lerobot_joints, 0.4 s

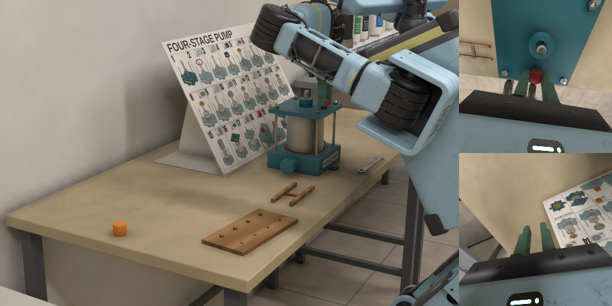R joints 142 55 -99 68 -81 105 25, 559 -468 260, -1 0 -100, 20 98 0, 20. L joints 140 1 -94 99 -69 84 91, 372 -81 193, 0 0 -100, -8 -100 0, 25. Torso joints 390. Base. Camera -347 1681 638, 48 -82 -30, -87 -50 0
{"right_j1.pos": 142.3, "right_j2.pos": 54.8, "right_j3.pos": -99.5, "right_j4.pos": 67.9, "right_j5.pos": -80.7, "right_j6.pos": 105.1, "right_j7.pos": 24.8, "right_grip.pos": 18, "left_j1.pos": 140.3, "left_j2.pos": 0.5, "left_j3.pos": -93.8, "left_j4.pos": 98.6, "left_j5.pos": -68.6, "left_j6.pos": 83.8, "left_j7.pos": 91.4, "left_grip.pos": 22, "t1.pos": 390.4, "forward.pos": 0.0, "left.pos": 0.0, "turn_left.pos": 0.0}

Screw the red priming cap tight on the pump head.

{"right_j1.pos": 142.0, "right_j2.pos": 54.9, "right_j3.pos": -99.5, "right_j4.pos": 67.8, "right_j5.pos": -80.7, "right_j6.pos": 104.9, "right_j7.pos": 24.7, "right_grip.pos": 18, "left_j1.pos": 135.2, "left_j2.pos": 0.4, "left_j3.pos": -89.6, "left_j4.pos": 98.1, "left_j5.pos": -72.8, "left_j6.pos": 88.5, "left_j7.pos": 39.6, "left_grip.pos": 0, "t1.pos": 391.5, "forward.pos": 0.0, "left.pos": -0.1, "turn_left.pos": 0.0}
